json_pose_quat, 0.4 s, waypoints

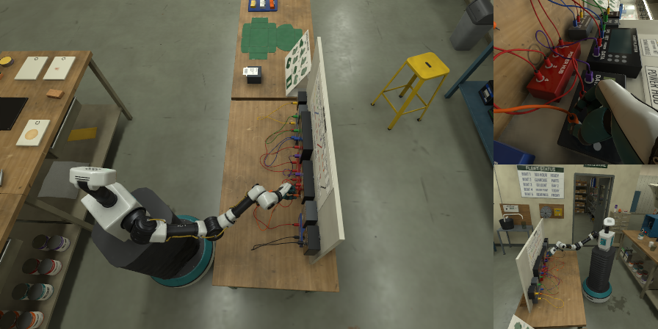R 676 -543 198, 42 -64 -64, 83 55 0, 3, tips 11 34 124, 16 59 125, 6 45 63, -10 43 56, -22 42 50. Base. Camera 159 -759 1562, 31 35 -88, 68 -73 -5
{"arm": {"position": [0.676, -0.543, 0.198], "rotation": [0.373, 0.428, 0.799, -0.200], "gripper": 0.003, "thumb": [0.011, 0.034, 0.124], "index": [0.016, 0.059, 0.125], "middle": [0.006, 0.045, 0.063], "ring": [-0.010, 0.043, 0.056], "little": [-0.022, 0.042, 0.050]}, "base": [0.000, 0.000, 0.000]}

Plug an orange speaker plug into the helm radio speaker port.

{"arm": {"position": [0.680, -0.548, 0.199], "rotation": [0.373, 0.428, 0.798, -0.203], "gripper": 0.000, "thumb": [0.022, 0.068, 0.108], "index": [0.023, 0.025, 0.106], "ring": [-0.010, 0.042, 0.056], "little": [-0.021, 0.042, 0.050]}}
